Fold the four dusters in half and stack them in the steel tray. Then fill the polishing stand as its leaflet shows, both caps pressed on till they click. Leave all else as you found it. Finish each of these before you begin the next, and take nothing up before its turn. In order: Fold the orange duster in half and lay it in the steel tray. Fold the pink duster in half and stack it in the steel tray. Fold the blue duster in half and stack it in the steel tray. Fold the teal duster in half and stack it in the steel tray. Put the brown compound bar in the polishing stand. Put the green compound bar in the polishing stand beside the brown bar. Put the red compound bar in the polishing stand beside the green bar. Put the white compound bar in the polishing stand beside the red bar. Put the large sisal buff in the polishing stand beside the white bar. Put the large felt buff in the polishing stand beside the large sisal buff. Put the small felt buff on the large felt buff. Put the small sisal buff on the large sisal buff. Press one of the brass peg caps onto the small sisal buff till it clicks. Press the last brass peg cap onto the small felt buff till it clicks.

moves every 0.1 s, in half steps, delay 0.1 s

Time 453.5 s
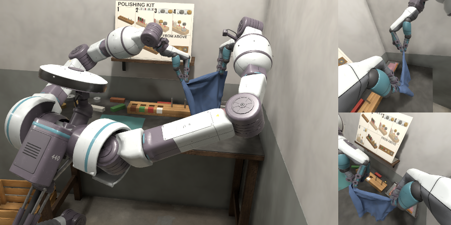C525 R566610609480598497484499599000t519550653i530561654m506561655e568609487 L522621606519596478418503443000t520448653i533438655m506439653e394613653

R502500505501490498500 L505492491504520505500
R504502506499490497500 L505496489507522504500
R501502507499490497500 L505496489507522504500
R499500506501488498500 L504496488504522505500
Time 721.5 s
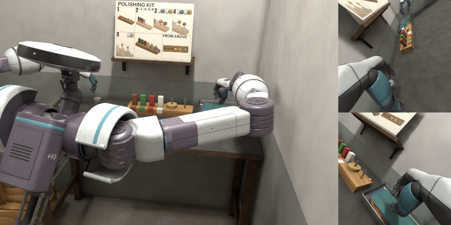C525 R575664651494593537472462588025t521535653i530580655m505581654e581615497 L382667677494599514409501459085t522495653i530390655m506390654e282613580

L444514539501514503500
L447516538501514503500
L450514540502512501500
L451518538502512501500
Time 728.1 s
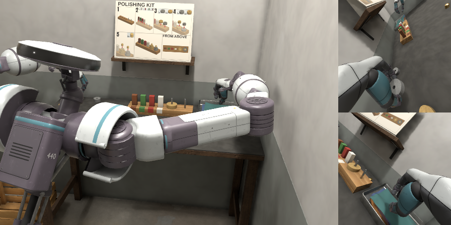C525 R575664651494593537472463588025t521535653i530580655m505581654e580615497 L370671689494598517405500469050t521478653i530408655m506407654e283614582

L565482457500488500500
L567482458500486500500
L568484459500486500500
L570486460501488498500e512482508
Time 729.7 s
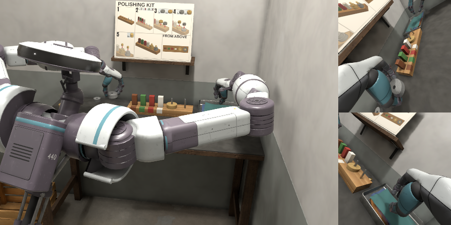C525 R575664652494593537472463588025t521535653i530580655m505581654e581615497 L430662659489598513424500435050t522478653i530408655m506408654e307599598

L574498484500490500500t499495499e569478531
L575496485500490500500e570480529
L574500484500490500500e571486528
L575498485500488500500e575482525
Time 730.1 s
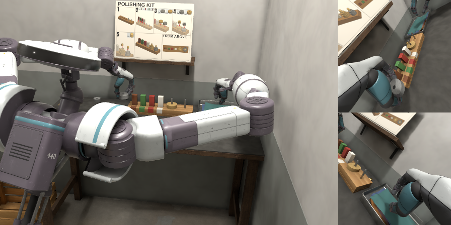C525 R575664651494593537472463588025t521535653i530580655m505581654e580614497 L446661655487598512430500429050t522478653i530408655m506408654e321595605

L575498485500488500500e580484523
L577496486503490499500e579486521
L574498486503490499500e579488518
L576496487501490498500e582488515
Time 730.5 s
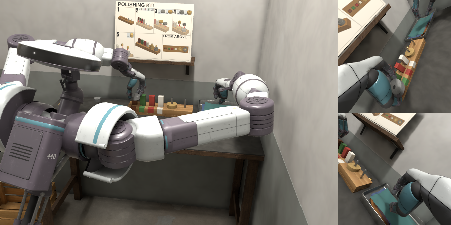C525 R575665651494593537472463588025t521535653i530580655m505581654e580615497 L462661651486598511437500423050t521478653i530408655m506408654e338592610

L576498487500488500500e586488513
L576500487500488500500
L575498489500490500500
L574500491502490501500e586494504
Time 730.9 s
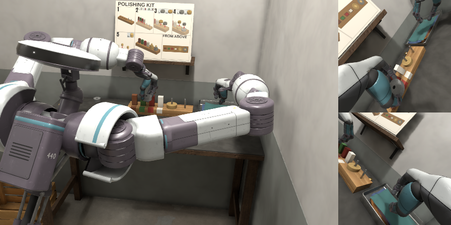C525 R575664652494593537472463588025t521535653i530580655m505581654e580614497 L479660648486598510444500417050t521478653i530408655m506408654e356589612

L576500492503490499500e586490499
L578498493501490498500
L581500496500492500500
L583500500502492501500
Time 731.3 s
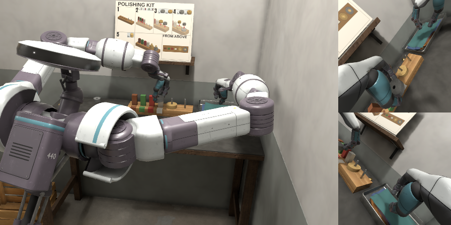C525 R575664651494593537472463588025t521535653i530580655m505581654e580615497 L495661646485598509450500413050t521478653i530408655m506408654e375589612

L585500505503494499500e591504488
L585500510501494498500e590508486
L578500515501494498500e587510484
L570502520501494498500
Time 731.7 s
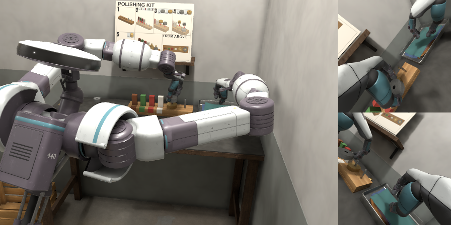C525 R575664651494593537472463588025t521535653i530580655m505581654e580615497 L513661647484598508455500411050t521478653i530408655m506408654e395590610

L556502527503494499500
L543504534
L531506545
L523508552501500498500e533518492
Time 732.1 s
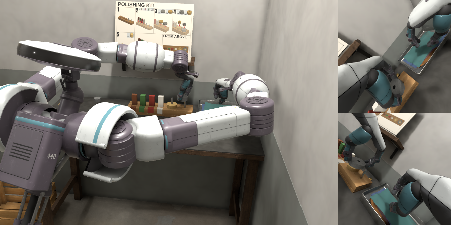C525 R575664651494593537472463588025t521535653i530580655m505581654e580615497 L526661653484598507459500409050t521478653i530408655m506408654e410594607

L515508546
L508506533
L502504519
L501500507
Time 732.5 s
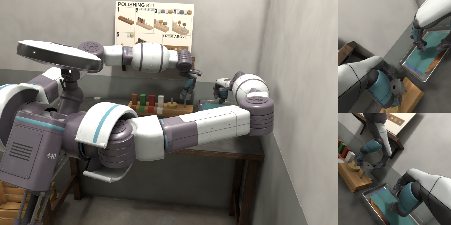C525 R575664652494593537472463588025t521535653i530580655m505581654e580614497 L530663662484598507459500409050t521478653i530408655m506408654e415598605

hold
hold
hold
L498502499
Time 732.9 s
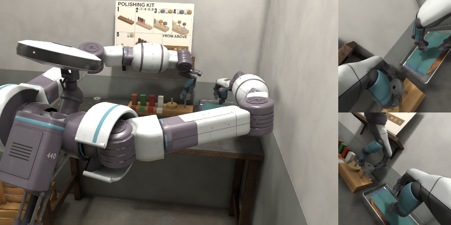C525 R575664651494593537472463588025t521535653i530580655m505581654e580614497 L530663663484598507459500409050t521478653i530408655m506408654e416598605

L497504496
L497504496500498500500
L499504497
L500506500
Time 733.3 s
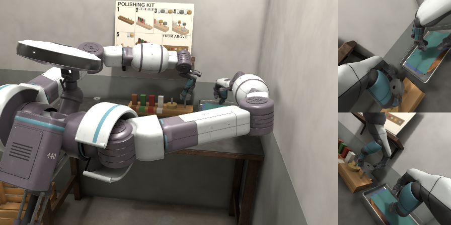C525 R575664651494593537472463588025t521535653i530580655m505581654e580614497 L530664662484598508459500409050t521478653i530408655m506408654e415598605

L502506501
L500506500
L500508500
L500508500
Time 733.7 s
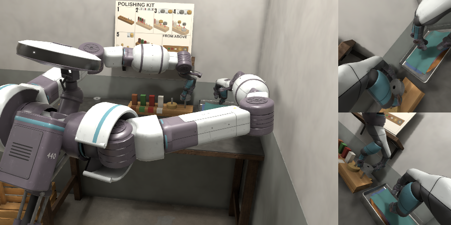C525 R575664651494593537472463588025t521535653i530580655m505581654e580614497 L530665662484598507459500409050t521478653i530408655m506408654e415599605

L500506500
L500506500
L500508500
L500508500
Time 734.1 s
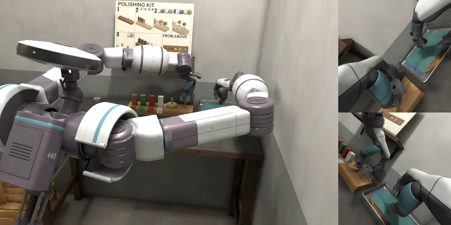C525 R575664651494593537472463588025t521535653i530580655m505581654e580614497 L530666662484598507459500409050t521478653i530408655m506408654e415600606

L499508502
L499508502
L500508500
L500498500
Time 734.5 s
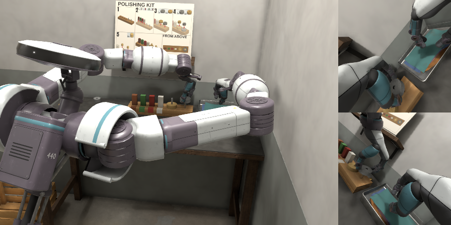C525 R575664651494593537472463588025t521535653i530580655m505581654e580614497 L530668662484598507459500409050t521478653i530408655m506408654e415601606

hold
hold
hold
hold
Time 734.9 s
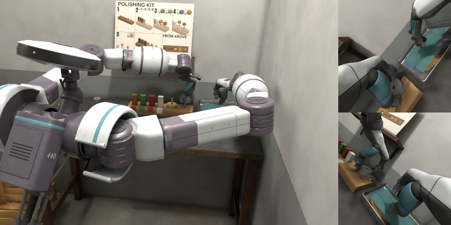C525 R575664651494593537472463588025t521535653i530580655m505581654e580614497 L530668662484598507459500409050t521478653i530408655m506408654e415601606

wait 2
L500506500
L500510500
L500512500
L500512500
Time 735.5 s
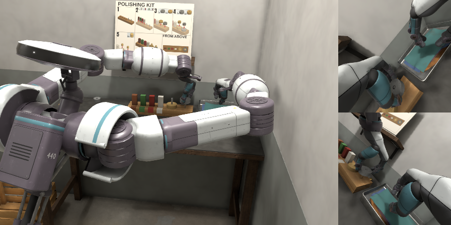C525 R575664651494593537472463588025t521535653i530580655m505581654e580614497 L530669662484598507459500409050t521478653i530408655m506408654e415602606

L500514500
L500512500
L500512500
L500512500
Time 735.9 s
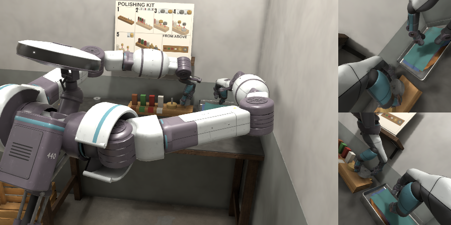C525 R575664651494593537472463588025t521535653i530580655m505581654e580614497 L530672662484598507459500409050t521478653i530408655m506408654e415603606

L500514500
L500512500
L500510500
L500510500
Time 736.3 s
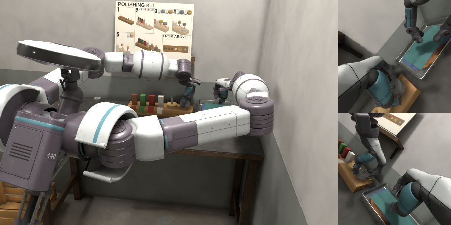C525 R575664651494593537472463588025t521535653i530580655m505581654e580614497 L530675662484598507459500409050t521478653i530408655m506408654e416605606

L500512500
L500512500
L502512501
L500512500
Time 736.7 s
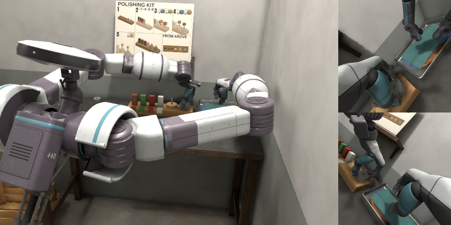C525 R575664651494593537472463588025t521535653i530580655m505581654e580614497 L530677662484598507459500409050t521478653i530408655m506408654e416606607

L500512500
L500510500e503498499
L500500500
hold
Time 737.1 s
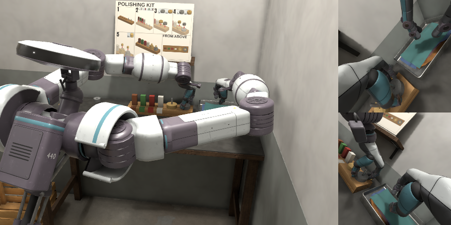C525 R575664651494593537472463588025t521535653i530580655m505581654e580615497 L530678662484598507460501409050t521478653i530408655m505408654e416607607

hold
hold
hold
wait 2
Lt500498500i500502500m500501500e499508502
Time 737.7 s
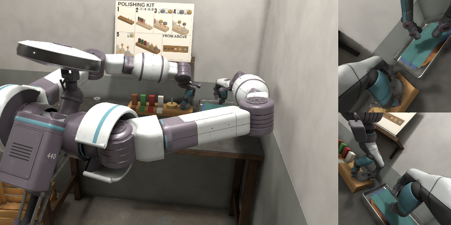C525 R575664651494593537472463588025t521535653i530580655m505581654e580615497 L530678662484598507459500409050t521478653i530408655m506408654e416606607

Lt500501500i500499500m500499500
hold
Lt500501500i500499500m500499500
Lt500501500i500499500m500499500
Lt500502500i500498500m500498500
Lt500505500i500493500m500494500
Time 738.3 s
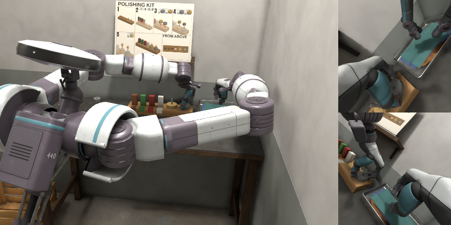C525 R575664651494593537472463588025t521535653i530580655m505581654e580614497 L530678662484598507459500409053t521481653i530407655m505406654e416607607

Lt500508500i500491500m500491500
Lt500506500
Lt500503500
hold
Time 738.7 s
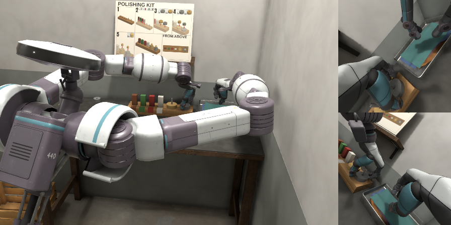C525 R575664651494593537472463588025t521535653i530580655m505581654e580614497 L530678662484598507459500409069t521487653i530398655m505397654e416607607

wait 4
L500486500
L500470500
L501454498
L500444496499500502500
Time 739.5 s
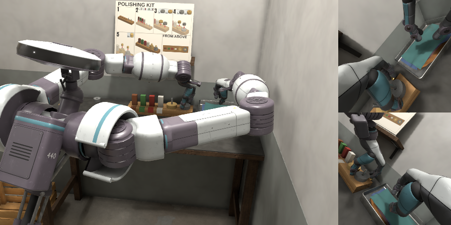C525 R575664652494593537472463588025t521535653i530580655m505581654e580614497 L530675662484598507459501409070t521488653i530398655m505397654e415606607

L499442493e501466494
L497448489
L489464478500504500500
L478478468500506500500
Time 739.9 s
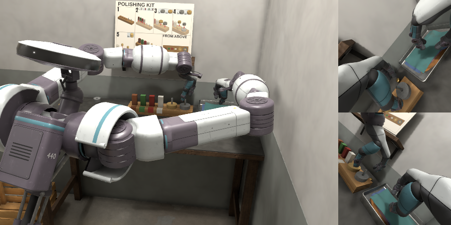C525 R575664651494593537472463588025t521535653i530580655m505581654e580615497 L530664660484598507459500409070t521488653i530398655m505397654e415600606

L460488455500506500500
L446492448497508501500e431472516
L441494458497508501500
L440496476497508501500
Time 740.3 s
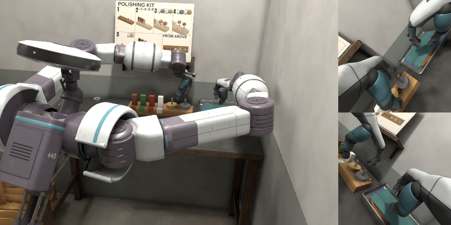C525 R575665652493593537472463588025t521535653i530580655m505581654e580615497 L522660652484598509455501411070t521488653i530398655m505397654e403595609

L444500491497510501500
L443502502497510501500
L439502505499510502500e432496510
L436500506500510500500e428496508
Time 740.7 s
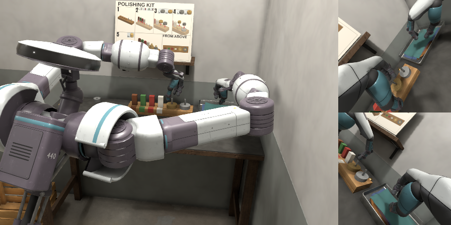C525 R575664651494593537472463588025t521535653i530580655m505581654e580615497 L510660649485598509448500414070t521488653i530398655m505397654e388593612

L435498505498510499500e425498506
L433502504497510501500e427504505
L432502506499510502500e423498501
L429502506499512502500
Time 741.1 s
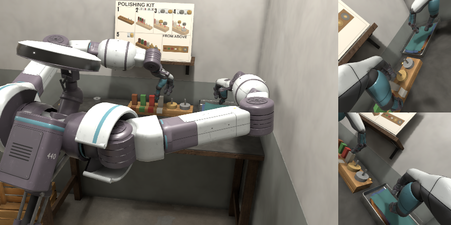C525 R575664651494593537472463588025t521535653i530580655m505581654e580615497 L496660650486598510442500419070t521488653i530398655m505397654e372593614

L429502506497512501500
L429500506498510499500
L427500507500510500500e421504491
L427500507500510500500e423500488
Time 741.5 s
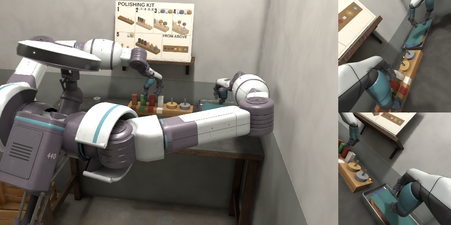C525 R575664651494593537472462588025t521535653i530580655m505581654e580615497 L481660651487598512435500424070t521488653i530398655m505397654e355594614

L429500506497510501500e426506487
L429502506497510501500e427510485
L431502507500510500500e426510482
L433500508500510500500e431508480
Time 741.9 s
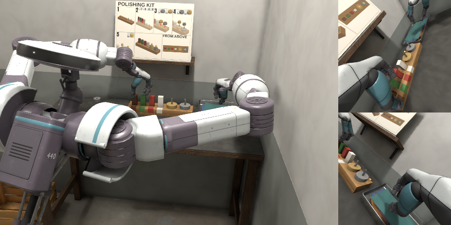C525 R575664651494593537472463588025t521535653i530580655m505581654e580615497 L465660653487598512429500429070t521488653i530398655m505397654e338596611

L436502507497510501500
L436504507497512501500
L435504512500514500500
L435506518500514500500
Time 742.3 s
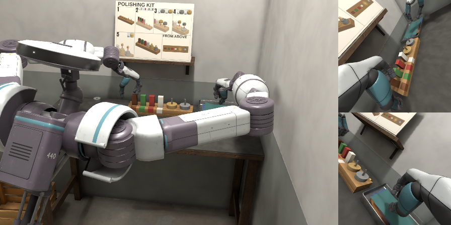C525 R575664651494593537472462588025t521535653i530580655m505581654e580614497 L451660655488598513423500436070t521488653i530398655m505397654e324598606

L437510522498516499500e443516475
L438512524500516500500e447514475
L438512529500514500500e456514477
L439514532497514501500
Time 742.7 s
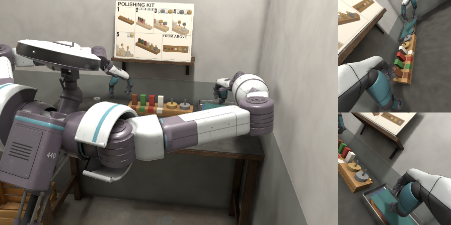C525 R575664651494593537472463588025t521535653i530580655m505581654e580614497 L437662659490598515416500445070t521488653i530398655m505397654e311602601

L439518536497514501500
L441516537500516500500
L442518538500516500500
L444518539500514500500e477516488
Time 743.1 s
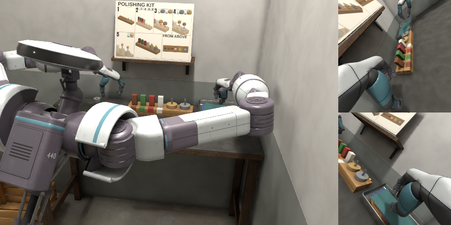C525 R575664652494593537472463588025t521535653i530580655m505581654e580614497 L424666667492598515411499455070t521488653i530398655m505397654e303607597

L448520541500514500500e482510491
L449518541500514500500
L452520541500514500500
L457518541500514500500
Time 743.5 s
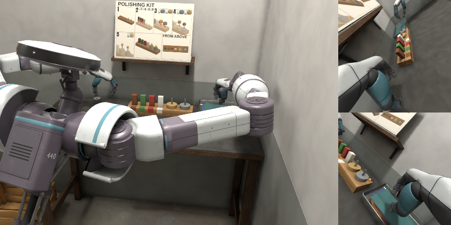C525 R575665651494593537472463588025t521535653i530580655m505581654e580615497 L412670675494598516406500465070t521488653i530398655m505397654e298611594

L460520543500514500500
L461522545500512500500
L465524551500512500500e514514512
L466526552499512502500e521508515
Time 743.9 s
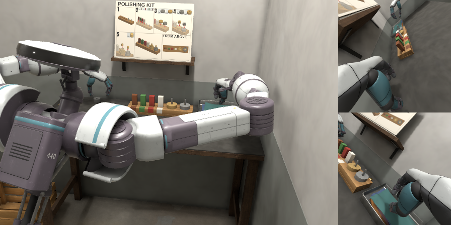C525 R575664651494593537472463588025t521535653i530580655m505581654e580614497 L403674685496599517403500475070t521488653i530398655m505397654e298615595

L473524549502510501500
L477522544502508501500
L483516534502506501500
L488510523500506500500
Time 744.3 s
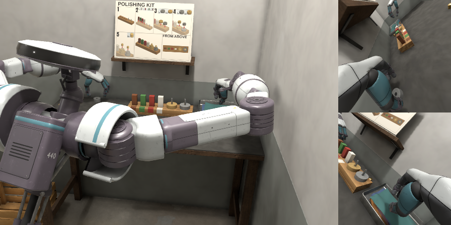C525 R575664651494593537472463588025t521535653i530580655m505581654e580614497 L397679696497599517401500483070t521488653i530398655m505397654e303618598

L495506511
hold
hold
hold
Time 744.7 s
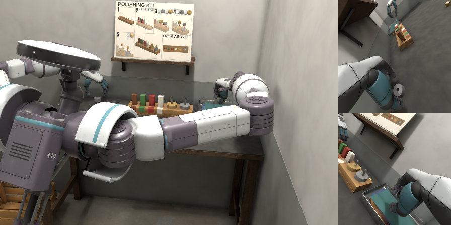C525 R575664652494593537472463588025t521535653i530580655m505581654e580614497 L396681699498599517401500486070t521488653i530398655m505397654e305620599

hold
L499504502
L499508502
L501510503
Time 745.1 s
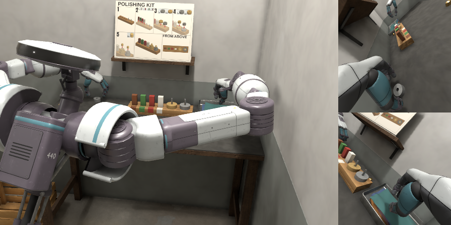C525 R575664651494593537472463588025t521535653i530580655m505581654e580614497 L396681699497599517401500485070t521488653i530398655m505397654e305620599

L501512503
L499512502
L499510502
L499510502
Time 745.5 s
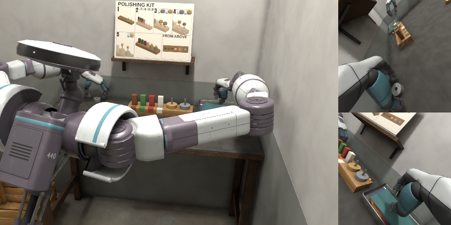C525 R575664651494593537472463588025t521535653i530580655m505581654e580614497 L396684699497599517401500485070t521488653i530398655m505397654e305621600

L499512502502500501500
L499512502
L499512502
L499512502
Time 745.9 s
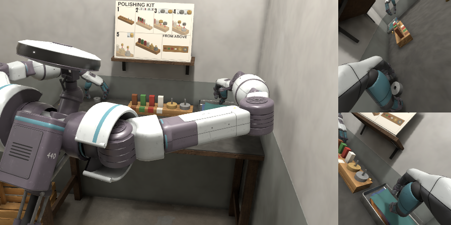C525 R575664651494593537472463588025t521535653i530580655m505581654e580614497 L396686700497598518401500485070t521488653i530398655m505397654e305622600

L499510502
L499506502
hold
hold
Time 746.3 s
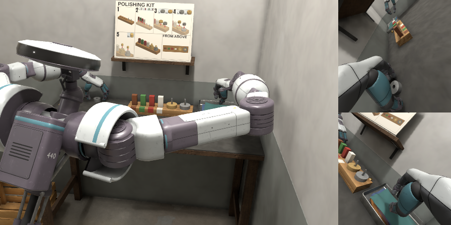C525 R575664651494593537472463588025t521535653i530580655m505581654e580614497 L395688700497598518401500485070t521488653i530398655m505397654e305623600

Lt500498500i500501500
Lt500494500i500504500m500504500
Lt500491500i500508500m500507500
Lt500489500i500510500m500510500
Lt500489500i500511500m500511500
Lt500490500i500511500m500511500
